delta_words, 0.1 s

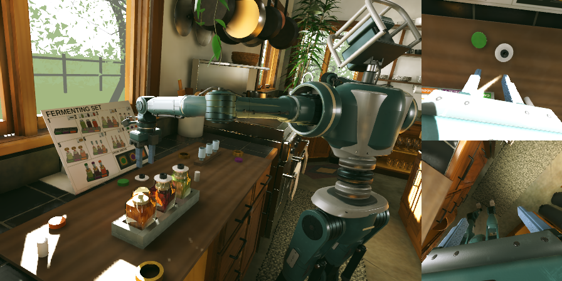R 581 222 1317, 0 100 0, 90 0 43, 110. L -200 372 903, 0 100 0, 54 0 84, 46. Base. Camera 476, 3 28 96, 99 -11 0

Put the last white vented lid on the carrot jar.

R right 0 L left 18 down 28 away 34 tipaway 0 B500500500
